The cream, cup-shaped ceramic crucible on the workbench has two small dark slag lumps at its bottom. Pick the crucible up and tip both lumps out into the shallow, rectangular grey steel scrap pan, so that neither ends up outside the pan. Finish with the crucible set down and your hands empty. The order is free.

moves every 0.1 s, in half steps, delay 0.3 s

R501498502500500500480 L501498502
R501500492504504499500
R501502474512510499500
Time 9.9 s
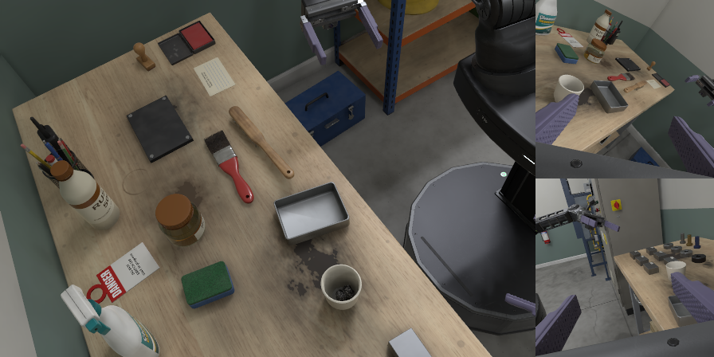C556 R518672436529515405405495470110e574655537 L566668320421528554544464582110e696661319

R503502458519516498500 L502500499
R503502448523520497500
R503504442526522498500
R502504440527524499500
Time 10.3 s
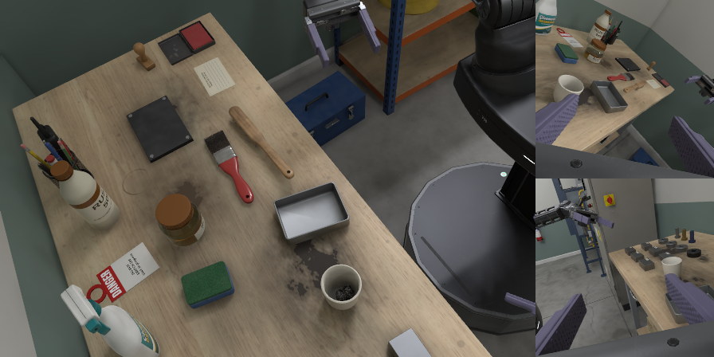C556 R517673432524521405403497475092e575652537 L566667320421528554544464582110e696661319

R502506440527524499500
R502508440526524498500e516428455
R501510439526524498500e513430447
R501512436524526499500e513428437
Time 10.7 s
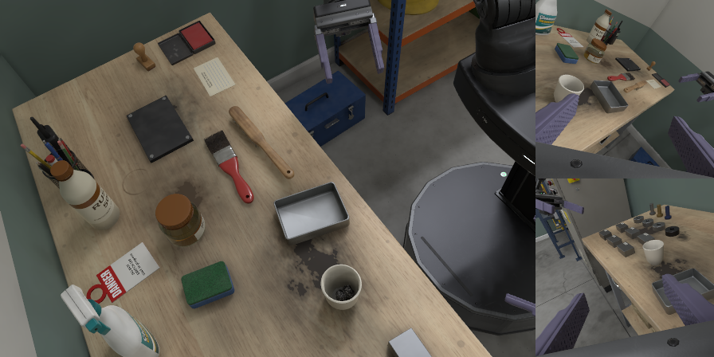C556 R518674419509539408400502491090e580636531 L566668320421528554544464582110e695661319

R501514432526526501500e510426424
R498516428526526501500e506430412
R498522421524526499500
R496526415522524499500
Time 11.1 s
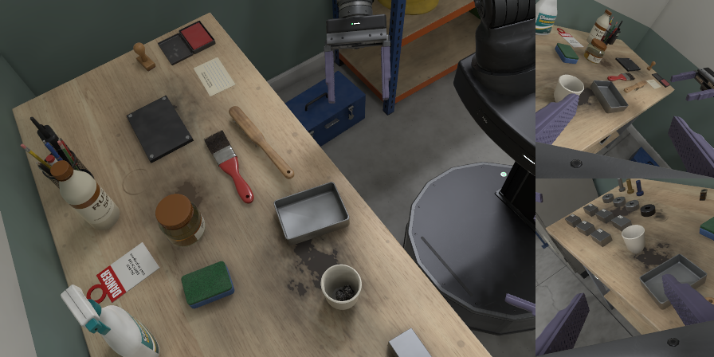C556 R518676405493556418401503511090e582620519 L566668320421528554544464582110e695661319

R493530412519524498500
R489534410513522500500
R489538410508522504500
R489540410500522507500
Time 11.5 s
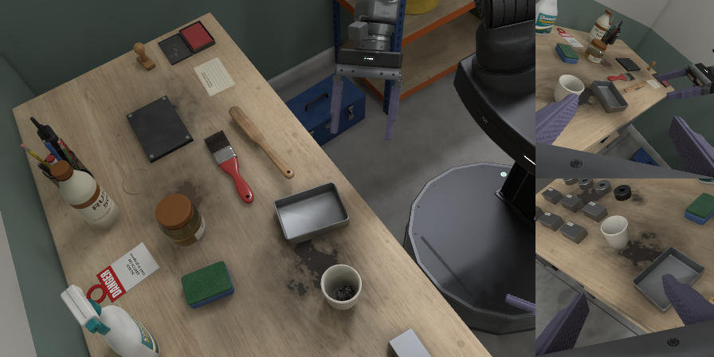C556 R517681390481569430404501527090e583605497 L566668320421528554544464582110e695661319

R489540410492520509500
R487542414487520510500
R490542417484518509500
R492540420483516508500
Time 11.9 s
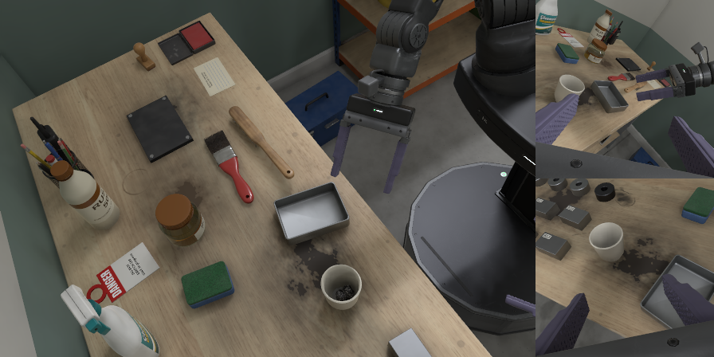C556 R515690369470573439409497542090e582599469 L566668319421528554544464582110e696661319

R492534433482512506500
R496524448484508505500
R496512468490506503500
hold
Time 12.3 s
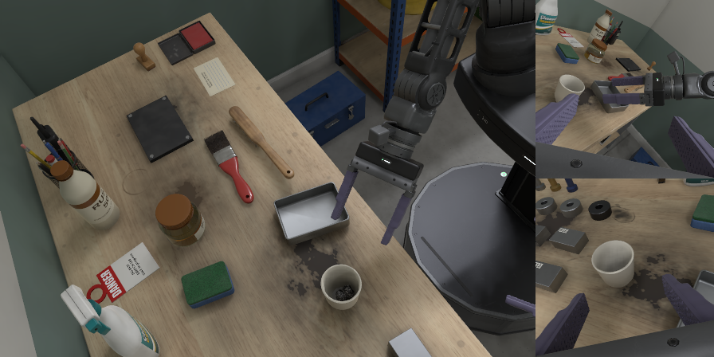C556 R513701348456565437417498556090e578603449 L566668319421528554544464582110e696661319

hold
hold
hold
hold
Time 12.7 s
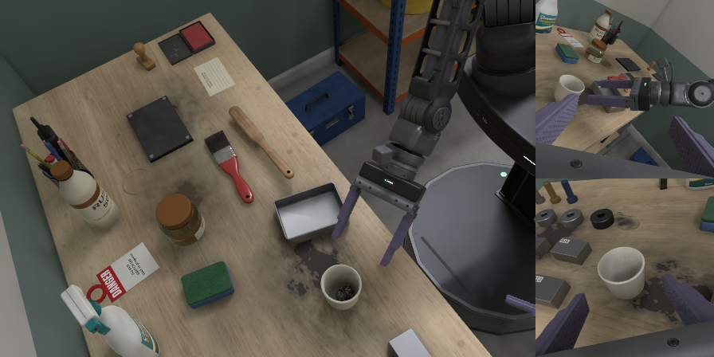C556 R512705342453560436419500559090e573607442 L566668319421528554544464582110e696661319

hold
R499496506
hold
hold
R500500500
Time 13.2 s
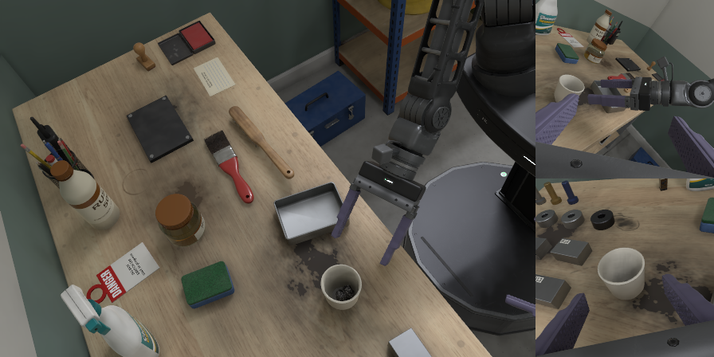C556 R512704342453560435419500559090e573607442 L566668319421528554544464582110e696661319

R490512487
R480526470
R469540456
R463548448498498501500
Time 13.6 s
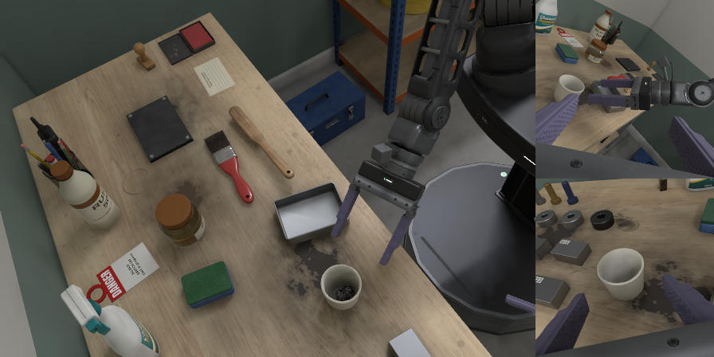C556 R512704342453560435419500559090e573607443 L566668319421528554544464582110e695661319

R462546451
R467540457
R476530465
R482522476498500501460
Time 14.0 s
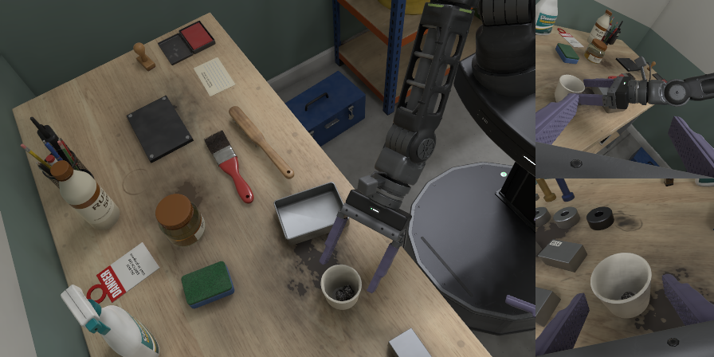C556 R504714331453560435419500558090e566615433 L566668319421528554544464582110e696661319

R489512486498500501460
R495504494500500500460
hold
R501498502499500498460
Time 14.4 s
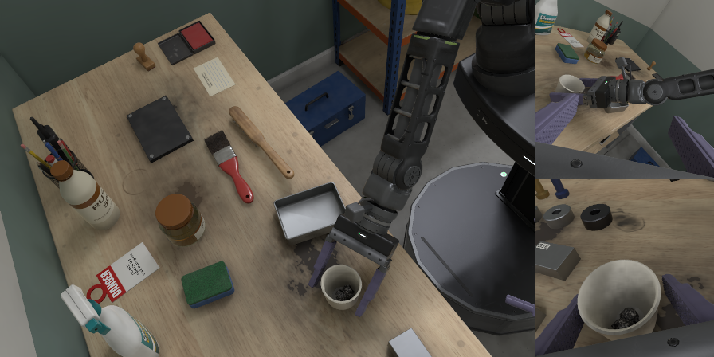C556 R499720325453560435419500558090e561623425 L566668319421528554544464582110e696661319

R500498503497500500460
R500498503498500501490
R500498503500500500490
R500498503500500500490
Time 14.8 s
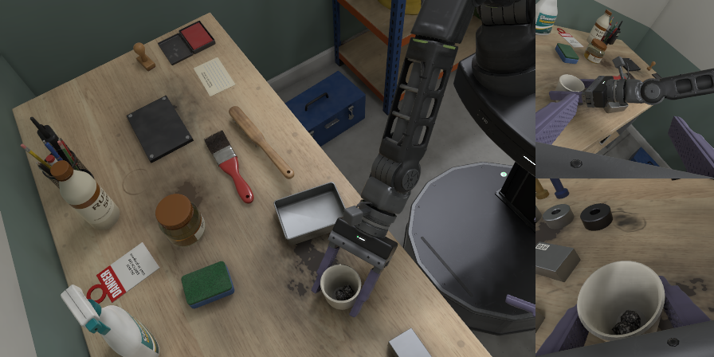C556 R499721323454560435419500558072e561625424 L566668319421528554544464582110e696661319

hold
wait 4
R502486503
R502470503
R501454502
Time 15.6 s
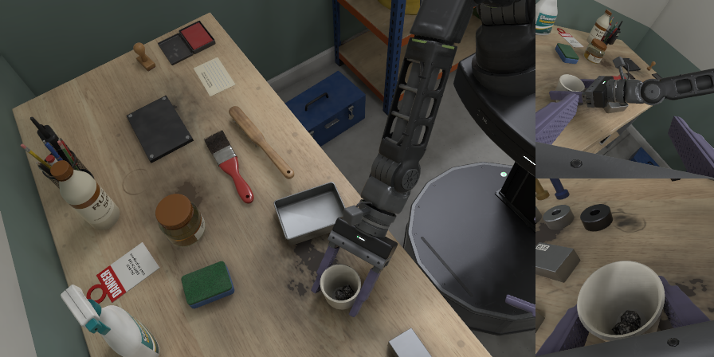C556 R499721323453560435419500558071e560625425 L566668319421528554544464582110e696661319

R501444502
R500448503
R501458504
R502476503
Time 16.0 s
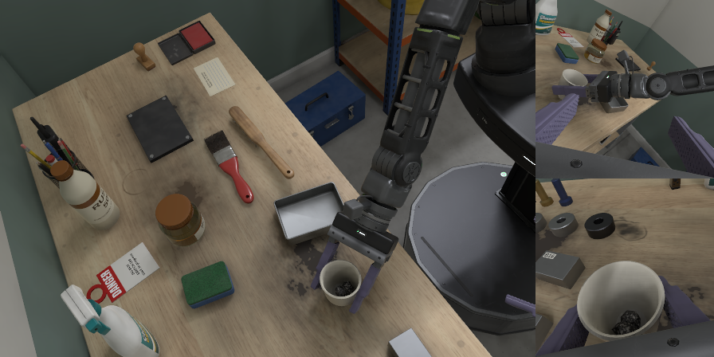C556 R499714324453559434419500558071e563622426 L566668319421528554544464582110e696661319

R501490502
hold
hold
R499496506504496509500
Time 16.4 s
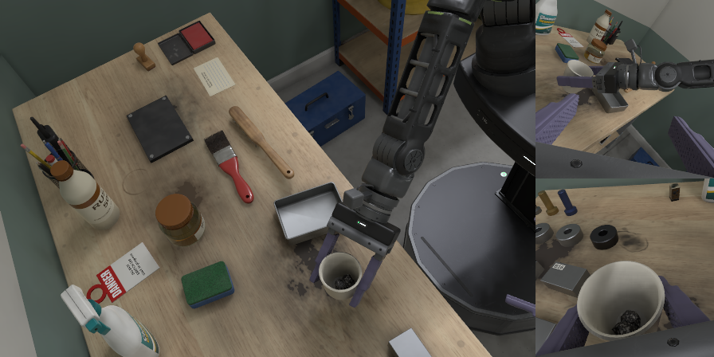C556 R499707324453559434419500558071e567618427 L566668319421528554544464582110e696661319

R496494511509490518500
R492494516511486524500
R488494524513486527500
R483494531515486529500
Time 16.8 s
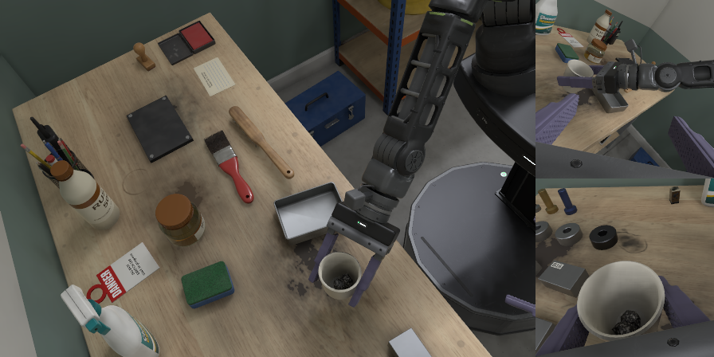C556 R499707324452559435417495556071e568618427 L566668319421528554544464582110e696661319

R479494539515484529500
R474496545515484529500
R472496549513484527500
R470496553513484527500
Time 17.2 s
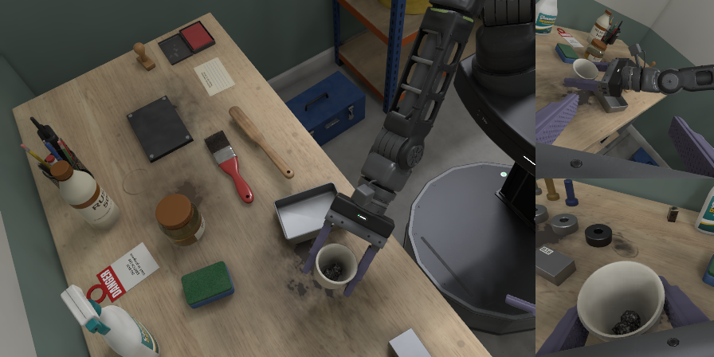C556 R496706328448556435415475547071e568616428 L566668319421528554544464582110e696661319

R470496556513484527500
R470496556513486527500
R470496556515486529500e490496523
R470494556515484529500e491496522
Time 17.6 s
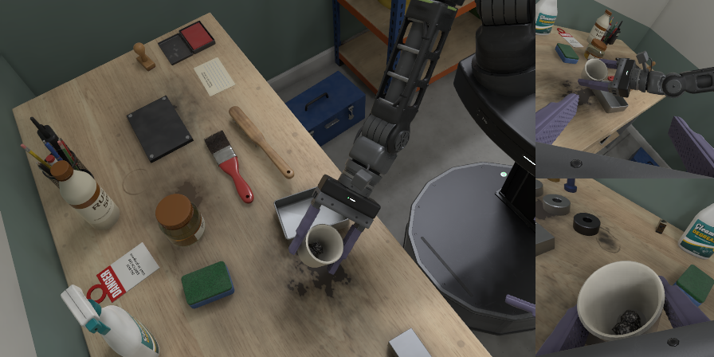C556 R489706340444550434419450530071e564615435 L566668319421528554544464582110e696661319

R471494555513484527500
R474496548511486524500
R481496537509490521500
R489496521505494514500
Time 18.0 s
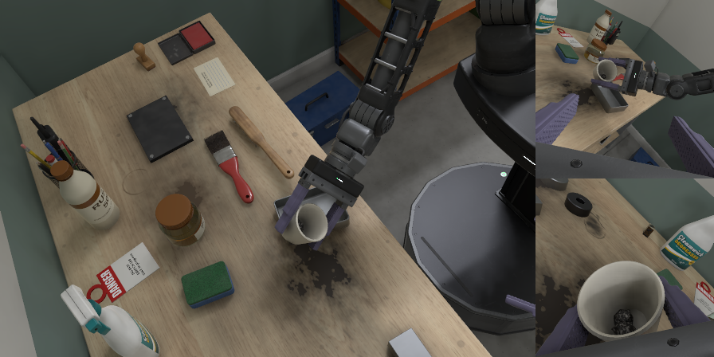C556 R482705351441545433430430514071e561614441 L566668319421528554544464582110e696661319

hold
R500498503
hold
R501498504501500502500
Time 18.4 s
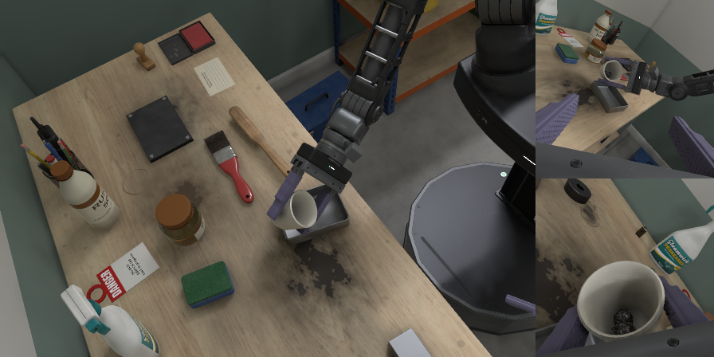C556 R478705357440541431439421506071e559614445 L566668319421528554544464582110e696661319

R499498506506494511500
R498496507510490520500
R496498511512486526500
R495498516515484529500
R493500520515484529500
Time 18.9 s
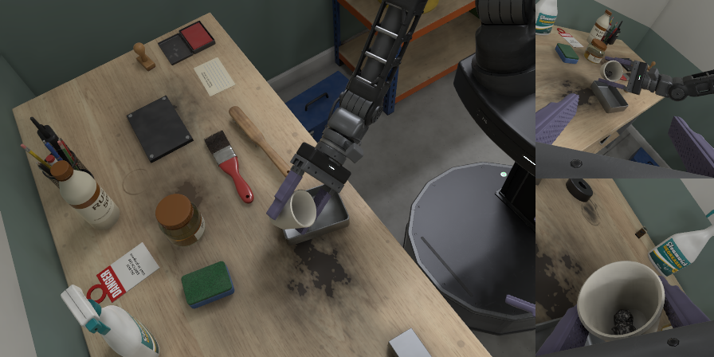C556 R478705358440540431443418501071e559614444 L566668319421528554544464582110e696661319

R491498522513484530500
R490500523514484532500e494508489
R490500520516484531500
R494500515516482531500
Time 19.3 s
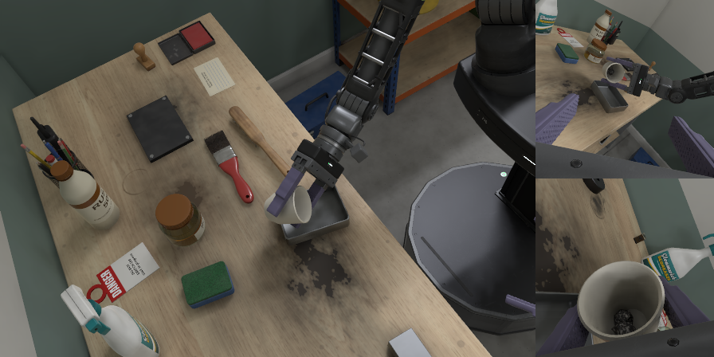C556 R477705361440535428463408486071e558615443 L566668319421528554544464582110e696661319

R495498514516482531500
R499498508514484532500
R502498503513484530500
R504498502515484529500
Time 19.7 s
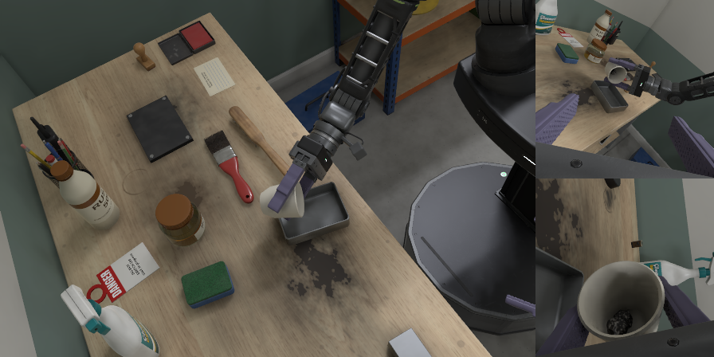C556 R475705364442530424488405472071e557616442 L566668319421528554544464582110e696661319

R506496501516484531500e501508482
R507496500514484532500
R512498499514484532500
R511500501515484529500
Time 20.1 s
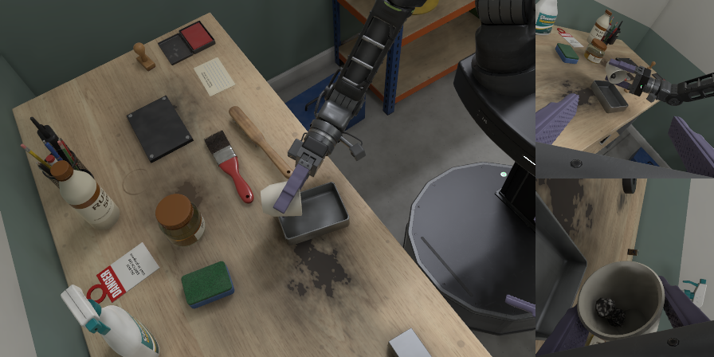C556 R475705365446526420514409461071e556618440 L566668319421528554544464582110e696661319

R511500501515484529500
R510500500514482532500
R511502501516482531500
R510504503515484529500
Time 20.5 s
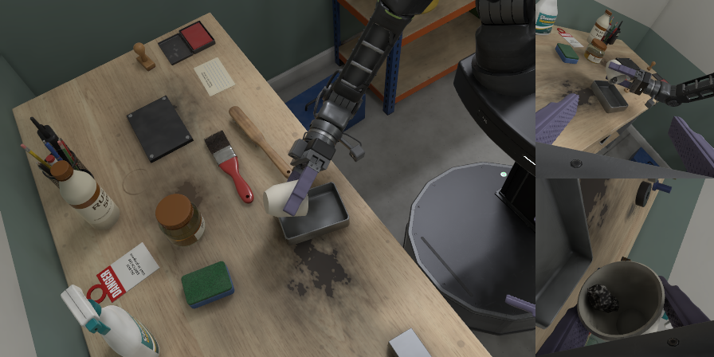C556 R477705364450523417537419455071e556620436 L566668319421528554544464582110e696661319

R510504503513486527500e503512480
R507504502511488524500
R506500501509490518500
hold
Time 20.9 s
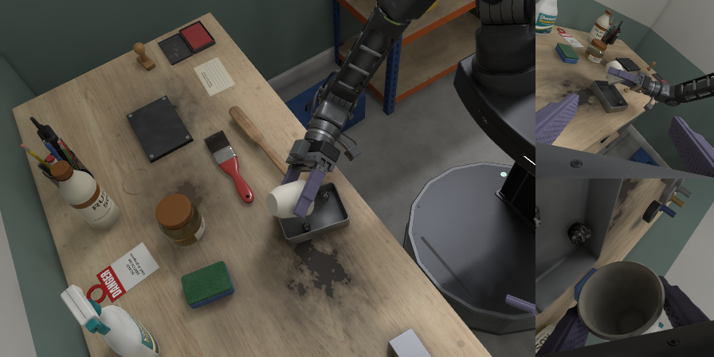C556 R479706364456522413560436453071e556621434 L566668319421528554544464582110e696661319

hold
hold
hold
hold
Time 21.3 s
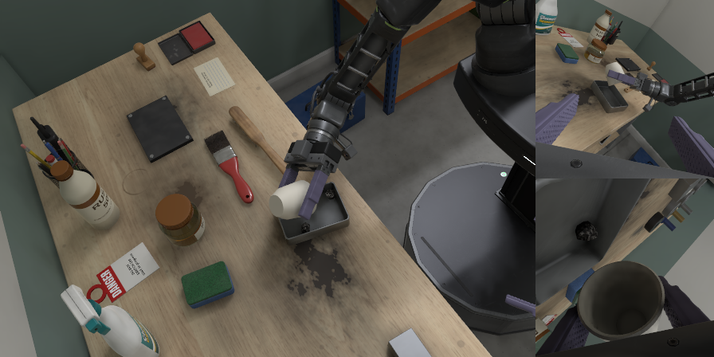C556 R480707364459522411572447454071e556623432 L566668319421528554544464582110e696661319

R500496503495504494500
R500496503489510483500
R500494503488514474500
R501492502485516471500
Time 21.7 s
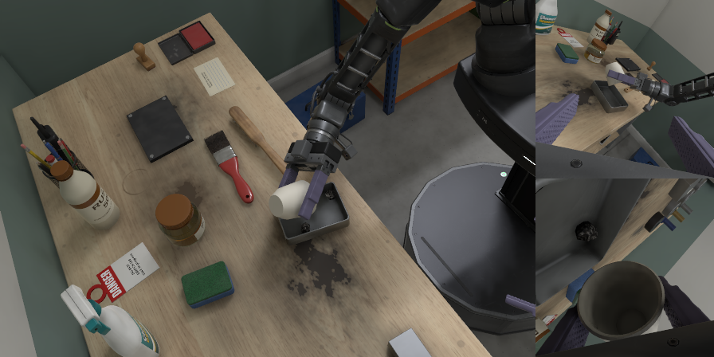C556 R480707364459522412571447454071e556623432 L566668319421528554544464582110e696661319

R502492499485516471500
R502492496485516471500
R505494494484516469500
R507496492484516469500
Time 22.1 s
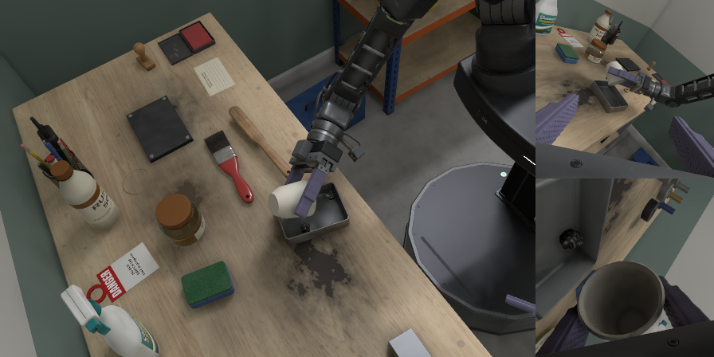C556 R480706364454522414554430453071e557621434 L566668320421528554544464582110e696661319

R506496488485516471500e510492500
R506498485485516471500
R508498484485516471500
R509498483484516469500
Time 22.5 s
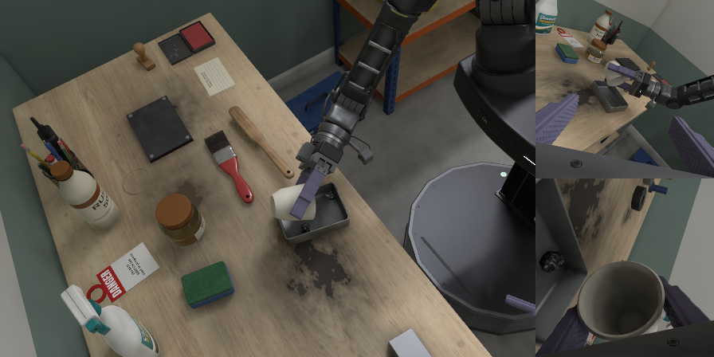C556 R481705362448523418530415457071e558618437 L566668319421528554544464582110e696661319

R513498480484516469500
R513498477485516471500
R513498475485516471500
R515496473485516471500
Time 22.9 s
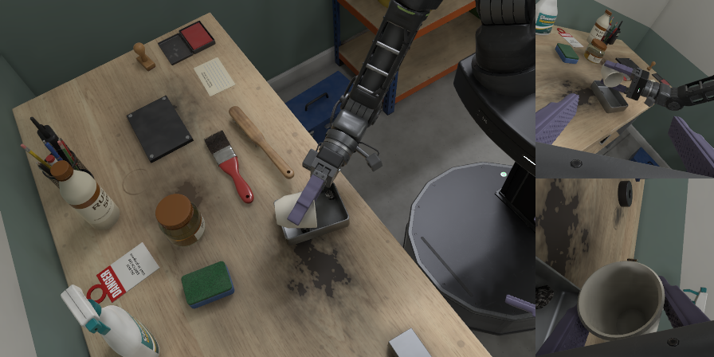C556 R482705357444527421504406465071e559617437 L566668319421528554544464582110e696661319

R514496472485516471500
R515496471484516469500
R517496469484516469500e514496489
R517494469485516471500
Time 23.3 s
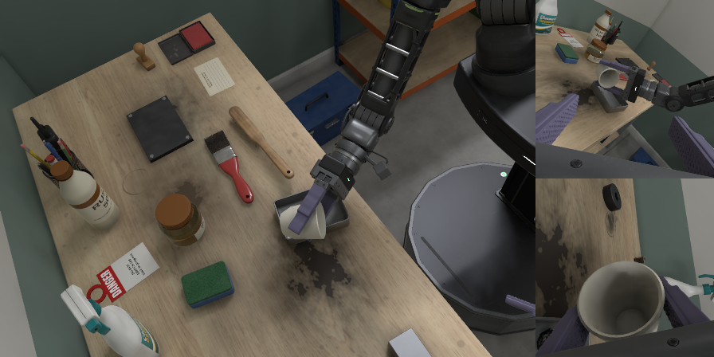C556 R485705351441531425479405477071e561616437 L566668319421528554544464582110e696661319

R517496469485516471500
R517498469485516471500
R517498469484516469500
R517500469484516469500
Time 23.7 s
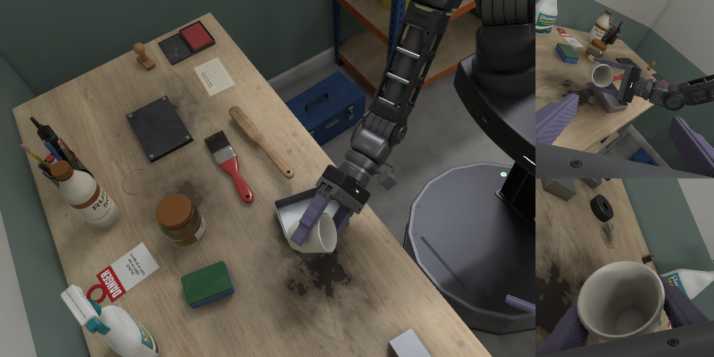C556 R489705343440537429455411492071e564615435 L566668319421528554544464582110e696661319

R519500468485516471500
R517500469485516471500
R517500472484516469500
R515502476484516469500
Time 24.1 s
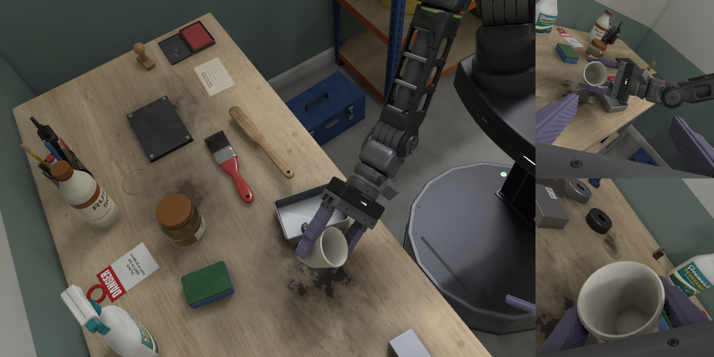C556 R492705337441542431438422507071e565615433 L566668319421528554544464582110e696661319

R513500477485516471500
R514498479485516471500
R514498482485516471500
R511498484484516469500
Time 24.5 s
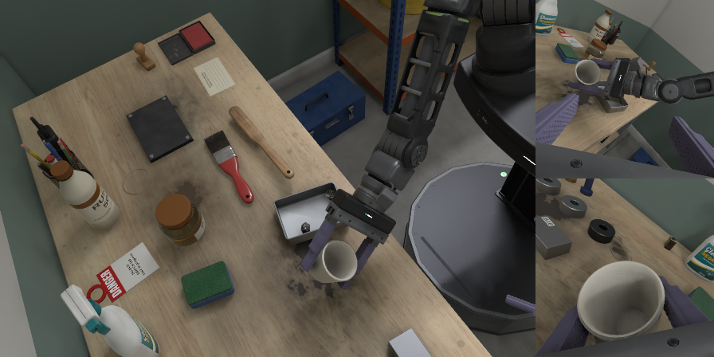C556 R495706329443548434422443526071e566617430 L566668319421528554544464582110e696661319

R509500488484516469500
R507502492485516471500
R505506496485516471500
R504516499485516471500
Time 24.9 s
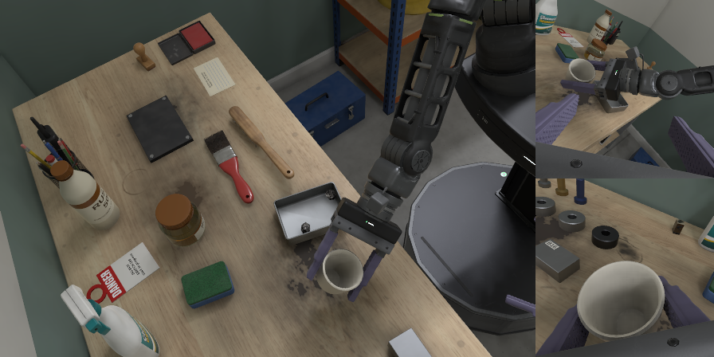C556 R498706325446554435416466541071e567617428 L566668319421528554544464582110e696661319

R503532500487514473500
R503544500489512476500
R502546503492508486500e469526499
R502538503496502495500
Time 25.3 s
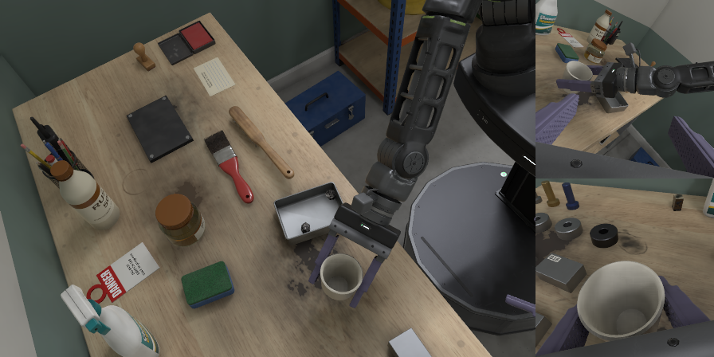C556 R499709323451558435416490554071e565619428 L566668319421528554544464582110e696661319

R502526503
R501518502500500500519
R500510503
R501504502
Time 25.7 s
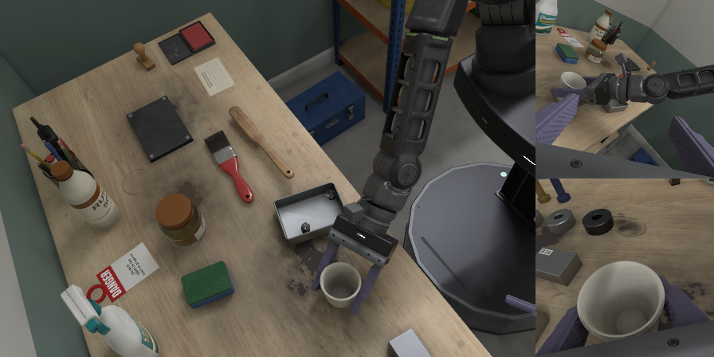C556 R499719323453560435419500558071e558624428 L566668319421528554544464582110e696661319

R501500504
hold
hold
hold
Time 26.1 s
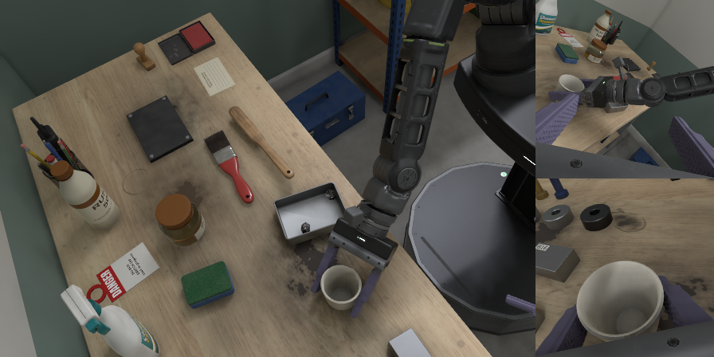C556 R499721323453560435419500558079e557626427 L566668319421528554544464582110e696661319

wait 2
R510488513
R518474527
R529458541
R534448552500500500520
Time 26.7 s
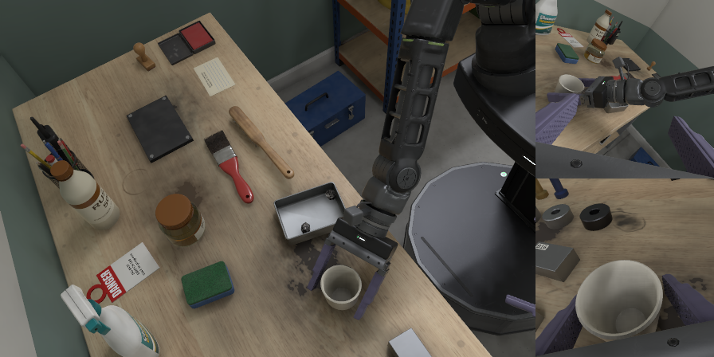C556 R499721324453560435419500558090e556626427 L566668319421528554544464582110e696661319

R538438556
R541432560
R539434554
R532440549
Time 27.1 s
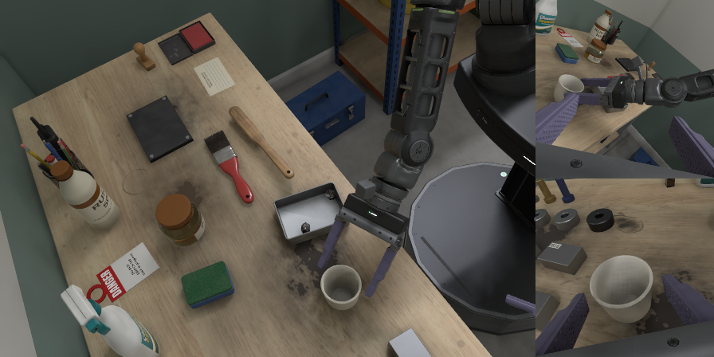C556 R506712333453559435419500558090e560617436 L566668320421528554544464582110e696661319

R524452537
R517466525
R507482512
R502494506
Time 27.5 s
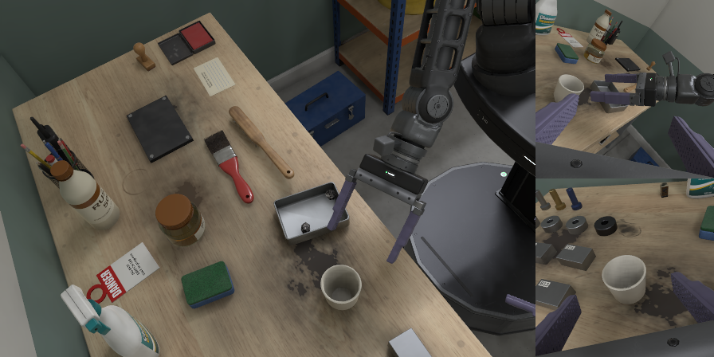C556 R513698343453559434419500558110e570606448 L566668320421528554544464582110e696661319

hold
hold
hold
hold
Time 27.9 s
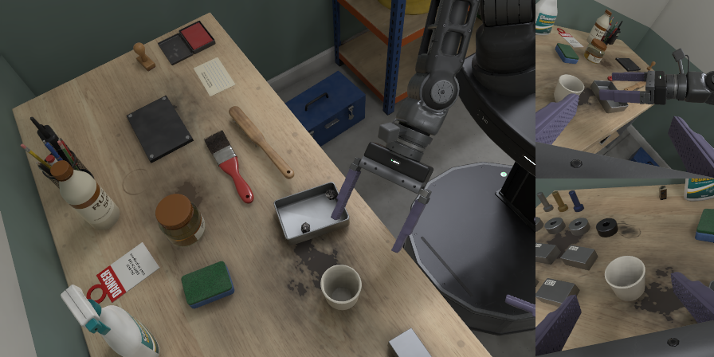C556 R515695345453560435419500558110e574603452 L566668319421528554544464582110e695661319

hold
hold
hold
hold
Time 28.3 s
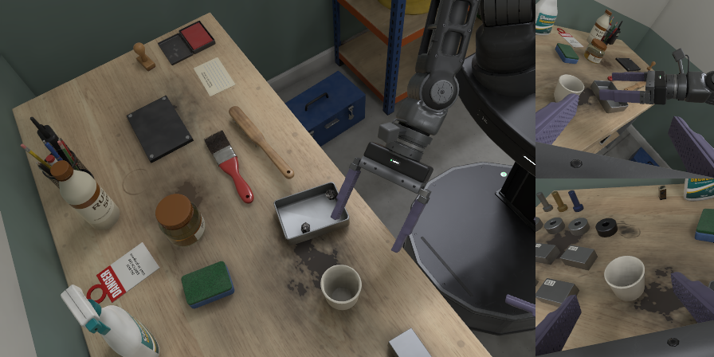C556 R515695345453560435419500558110e574603452 L566668319421528554544464582110e695661319

hold
hold
hold
hold
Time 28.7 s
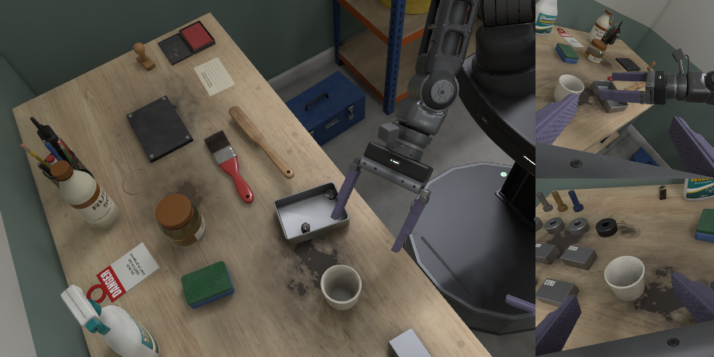C556 R515695345453560435419500558110e574603452 L566668319421528554544464582110e695661319

done
